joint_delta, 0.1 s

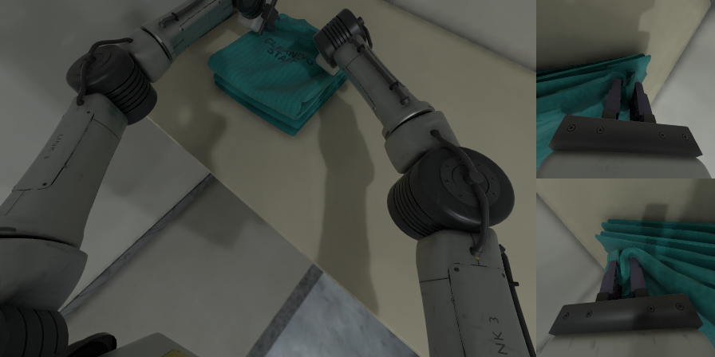R joints 86 -12 -91 35 54 -58 -14, 765 94 71, 69 3 -73, -70 32 -64, 16. L joints 81 29 -73 46 73 -52 -86, 813 307 72, 65 -15 -75, 73 -17 66, 17. Torso joints 180. Base. Head 26 66. Camera 214 26 506, 36 17 -92, 43 -90 0

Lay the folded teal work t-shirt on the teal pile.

R499499502496502500494511 L501496499493501495496511 B500500500 E500500
